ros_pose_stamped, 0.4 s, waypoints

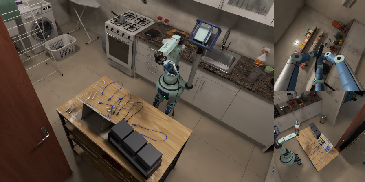R 468 237 674, 48 87 14, 5 13 -99, 3, tips 0 -14 146, 3 7 143, -5 4 144. Base. Camera 1502 633 1574, -57 -40 -72, -62 78 6
pose: {position: {x: 0.4679, y: 0.2374, z: 0.6736}, orientation: {x: -0.635, y: 0.169, z: -0.180, w: 0.732}}
gripper: {position: 0.0029}
thumb: {thumb_x: 0.0000, thumb_y: -0.0141, thumb_z: 0.1460}
index: {index_x: 0.0034, index_y: 0.0070, index_z: 0.1427}
middle: {middle_x: -0.0048, middle_y: 0.0044, middle_z: 0.1436}
base: {forward: 0.0000, left: 0.0000, turn_left: 0.000}

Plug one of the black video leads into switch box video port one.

pose: {position: {x: 0.4506, y: 0.1630, z: 0.6346}, orientation: {x: -0.666, y: 0.190, z: -0.095, w: 0.715}}
gripper: {position: 0.0154}
thumb: {thumb_x: 0.0000, thumb_y: 0.0088, thumb_z: 0.1320}
index: {index_x: -0.0157, index_y: -0.0090, index_z: 0.1257}
middle: {middle_x: 0.0175, middle_y: -0.0103, middle_z: 0.1245}
base: {forward: 0.0000, left: -0.0001, turn_left: 0.000}
